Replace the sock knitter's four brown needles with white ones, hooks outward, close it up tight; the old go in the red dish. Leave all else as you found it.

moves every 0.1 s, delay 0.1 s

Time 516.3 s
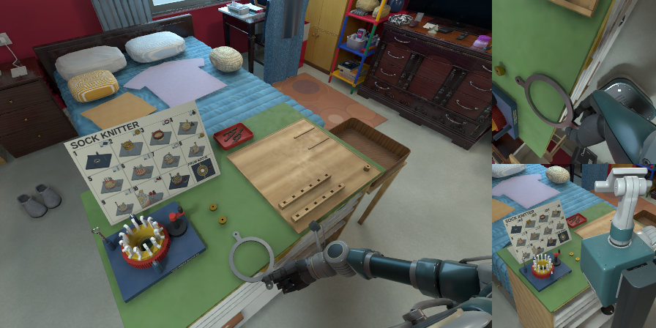C547 R515687308405508471499596527002t515534624i516559626m507543574r490540566l479539559e603602274 E480547

Rt500504500i501494500
Rt500505500i501494499
Rt501505498i501493497
Rt501514495i502485494m500500497r500500497l500500498
Rt502521491i504477490
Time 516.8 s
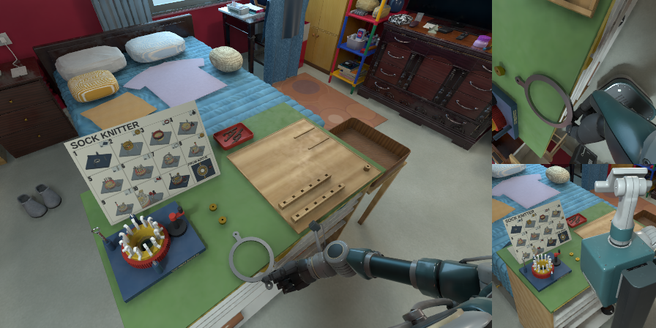C547 R515687308405508471499596527000t515537625i516554626m507543574r490540566l479539559e603602274 E480547

R500498499t502522491i504477490m500500497l501500497
R500493499i505477489m500500497r500500497
R499487499i504477489m500500497l501501497
R499484499m500500497r500500497
R499484498m500500497r500500497l500500498
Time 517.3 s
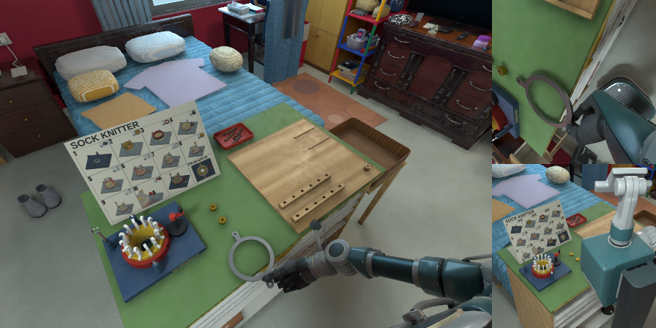C547 R515684308405508471500596527000t516538624i516553626m507543569r491540562l479540555e604599274 E480547

R500485498m500500497l500500498
R499487499m500500497r500500497l500500498
R499492500
Rm500501498r499501498l500501498
hold
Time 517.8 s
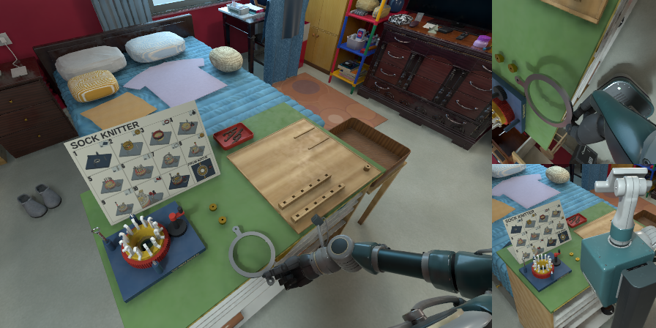C547 R515678308405508471500596527000t516538624i517553626m507543565r491540558l479540553e606595275 E480547

hold
R498484499t500521491m500501499r500502499l500501499
R495469499
R484460501
R472463501
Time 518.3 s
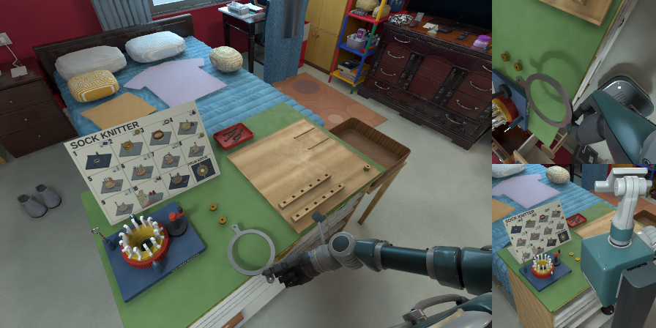C547 R513671308405508471500596527000t516538624i517553626m507545563r490542556l478542551e609588277 E480547

R460468503500499501500e494495518
R454473504
R451475504500498501500
R450475504
R451473504500498500500
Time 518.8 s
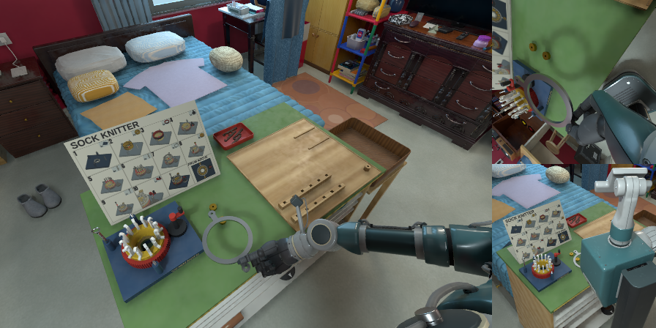C547 R493656310405507469498596527000t517538624i517553626m507545563r490542556l478542551e603590287 E480547

R452472503
R453471503500499500500
R453472503500499501500
R452473504
R451476504500499500500
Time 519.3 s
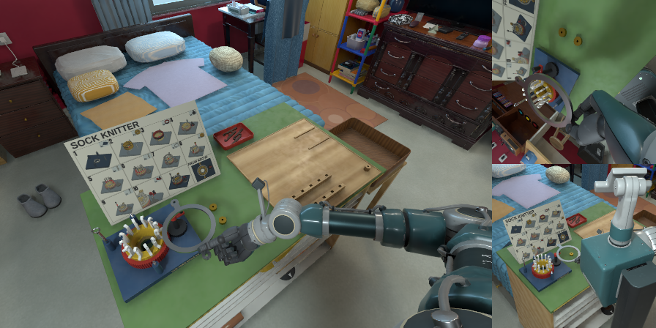C547 R470643313406506467497596526000t517538624i517553626m507545563r490542556l478542551e590598297 E480547

R449485504500499500500
R448497504
R449510504500499500500
R453518504500499500500
R465525503501499500500e465515505
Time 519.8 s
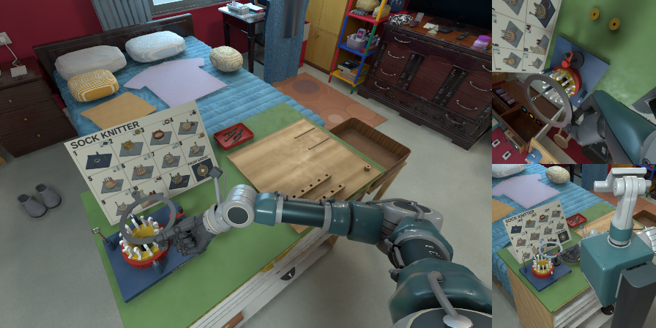C548 R447639315406506465497597526000t516538624i517553626m507545563r490542556l478542551e572606304 E480547

R478528501t498521491i504477489r500501499e477511500
R491527500
R498523499
R500514499500500500500
hold
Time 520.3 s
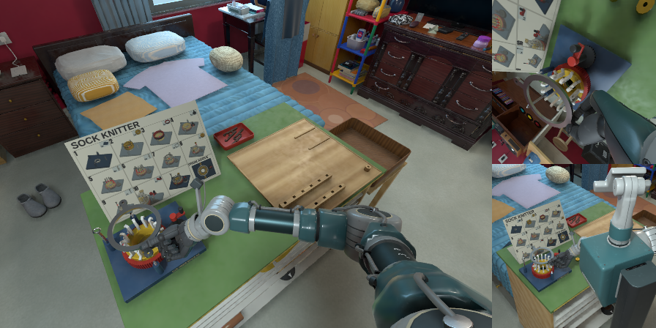C548 R437653317407506464496596526000t516538624i516553626m507545563r490543556l478542551e561613304 E480547

hold
hold
R499503498500501500500
R499507498
R498510498500502501500
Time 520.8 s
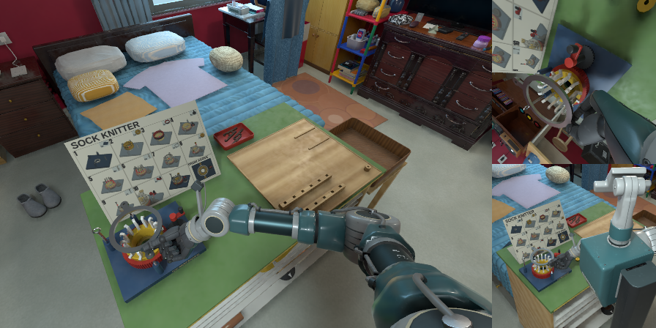C548 R437655316407506465496597526000t516538624i516553626m507545563r490543556l478542551e560614304 E480547

R498509498
R498509498
R499509499501501500500
R500510499
R500509499501500501500
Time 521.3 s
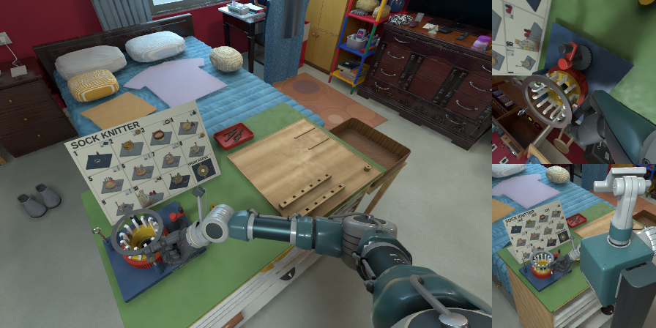C548 R436660316406505466496596526000t515538624i516553626m507545563r490543556l478542551e560616302 E480547

R500508498502500501500
R500506498503500501500
hold
R499501499501500501500
hold
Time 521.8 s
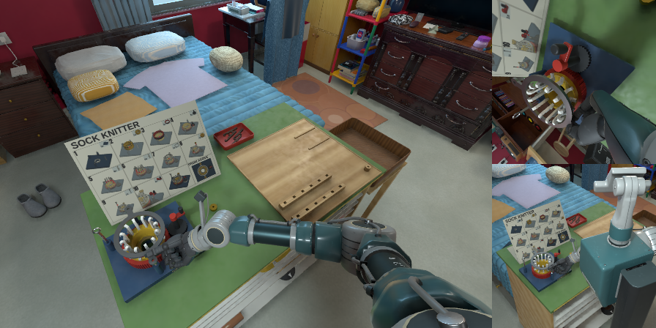C547 R436663316406505466495596529000t515538624i516553626m507545563r490543556l478542551e559617301 E480547

hold
R500499498
hold
R500500498499500499500
R499500499498501499500
